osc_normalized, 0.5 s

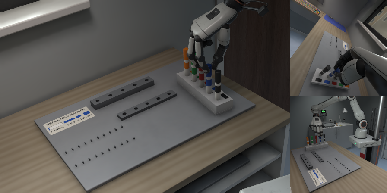R 601 67 155, 1 2 -100, 8 100 2, 7, tips 21 51 176, 34 79 178, 8 81 177, -14 60 80, -31 60 73. Base. Camera -476 557 858, 80 -20 -56, -30 -95 -9

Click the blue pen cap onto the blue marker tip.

[0.003, 0.005, 0.104, 0.000, 0.000, 0.000, 1.00, 0.000, 0.000, 0.000, 0.000, 0.000, 0.000, 0.000, 0.000, 0.000, 0.000, 0.000, 0.000, 0.000, 0.000, 0.000, 0.000, 0.000, 0.000]
